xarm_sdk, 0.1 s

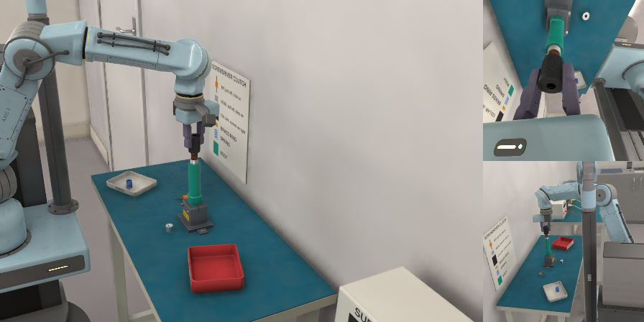R 306 453 228, -2 -1 -100, 33 -95 0, 27. Base. Camera 1323 72 669, -81 42 -41, 44 90 3
arm.set_servo_cartesian([305.8, 452.7, 227.5, 180.0, 0.9, 19.1])
arm.set_gripper_position(319)
base.move(0.0, 0.0, 0.0)

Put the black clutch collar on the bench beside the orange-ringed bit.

arm.set_servo_cartesian([300.9, 451.4, 255.5, 179.7, 0.5, 2.1])
arm.set_gripper_position(0)
base.move(-0.2, 0.0, 0.0)
